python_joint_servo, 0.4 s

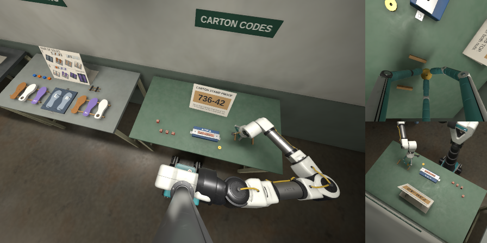R joints 75 77 -88 119 -117 72 -128, 456 -350 115, 30 -10 -95, 95 -7 30, 22, tips 0 -16 199, 15 9 199, -16 9 199. Torso joints 420. Base. Camera 38 3 1121, 37 10 -93, 24 -97 -1
arm.servo_j([1.313, 1.352, -1.542, 2.078, -2.035, 1.257, -2.241])
arm.gripper.move(0.022)
arm.move_thumb(0.000, -0.016, 0.199)
arm.move_index(0.015, 0.009, 0.199)
arm.move_middle(-0.016, 0.009, 0.199)
torso.move(0.420)
base.move(0.000, 0.000, 0.000)

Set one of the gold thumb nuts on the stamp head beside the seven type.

arm.servo_j([1.367, 1.121, -1.536, 2.041, -1.792, 1.437, -2.795])
arm.gripper.move(0.007)
arm.move_thumb(0.000, -0.004, 0.195)
arm.move_index(-0.001, -0.001, 0.192)
arm.move_middle(-0.001, 0.000, 0.193)
